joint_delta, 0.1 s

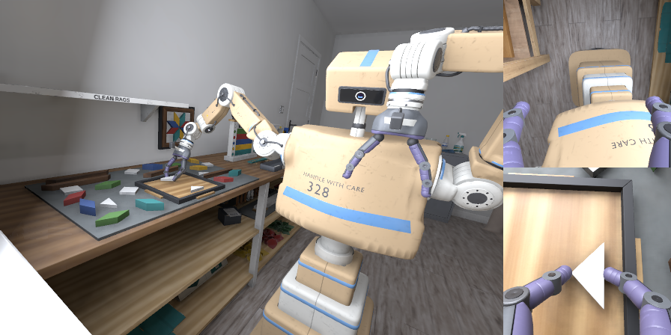R joints 22 131 -106 88 35 42 -168, 125 -713 817, 51 2 -86, 2 -100 0, 34, tips 0 -25 146, 0 26 147. L joints 162 13 -91 110 -74 65 -74, 228 96 1032, 0 0 -100, -1 -100 0, 126, tips 0 75 146, 0 -74 147. Torso joints 319. Base. Camera 779 104 1145, -83 -51 -24, -54 83 11

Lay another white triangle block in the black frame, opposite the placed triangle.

R492495495498517495508485t500503499i500495499 L503500499498499503497500 T499 B500500500
